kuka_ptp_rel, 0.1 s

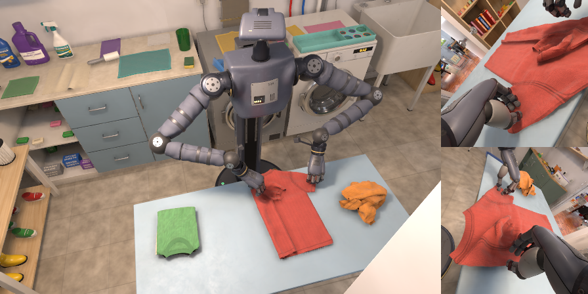R joints 47 58 -79 126 51 -46 9, 382 -119 55, 0 0 -100, 48 88 0, 14, tips 15 32 124, 21 61 125, 4 62 125, -13 62 122, -28 64 109. L joints 43 60 -87 129 14 -55 63, 379 158 19, 0 0 -100, -90 43 0, 7, tips 15 -36 125, 21 -58 126, 4 -58 125, -13 -59 121, -28 -61 109. Torso joints 730. Base. Camera 1116 -384 1237, -65 11 -75, 23 97 -6

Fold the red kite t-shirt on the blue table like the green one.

R: PTP_REL {A1 0.21, A2 -0.44, A3 0.22, A4 0.51, A5 -0.24, A6 -0.84, A7 0.75}
R: GRIP(19.2)
L: PTP_REL {A1 0.85, A2 -0.10, A3 0.53, A4 0.56, A5 1.50, A6 -1.25, A7 -0.17}
L: GRIP(12.5)
